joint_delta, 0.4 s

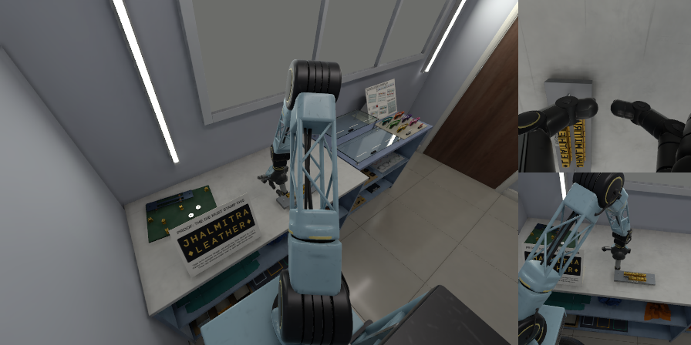R joints 34 45 5 108 -7 24 -27, 618 -314 867, 4 -1 -100, 100 5 4, 15, tips 0 -21 158, 30 124 158, 0 18 161, -30 124 158. Torso joints 575. Base. Camera 11 161 1731, 62 -37 -69, -52 -86 0

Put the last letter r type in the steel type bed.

R374505487487519500595501t500500500i500502498m500500500r500502498 B500500500
